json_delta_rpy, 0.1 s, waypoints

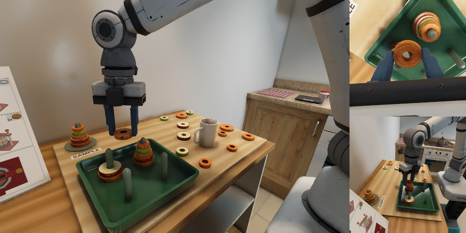R 489 338 123, 0 0 -100, -68 -73 0, 45. Base. Camera 120 501 306, 69 -63 -34, -66 -75 4

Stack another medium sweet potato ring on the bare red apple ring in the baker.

{"arm": {"position": {"x": -12.0, "y": 44.4, "z": -2.3}, "rotation": {"roll": 0.4, "pitch": -0.1, "yaw": 0.0}, "grip": 0.39}, "base": {"forward": -0.6, "left": -0.1, "turn_left": 0.0}}
